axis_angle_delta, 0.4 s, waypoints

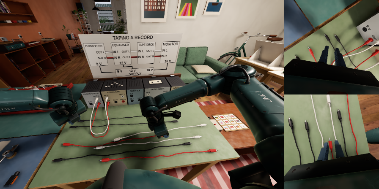R 334 -184 44, -5 -42 -90, -99 11 1, 21. L 474 244 88, 33 26 -91, 61 -79 -1, 21. Base. Camera 113 -19 480, 77 -17 -62, -22 -98 0

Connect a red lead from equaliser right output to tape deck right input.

right position: 0.0 0.0 0.0; rotation: 0.67 0.18 0.72 0.2
left position: -5.6 3.6 -2.5; rotation: 0.02 -0.02 1.00 26.1
base: 0.0 0.0 0.0
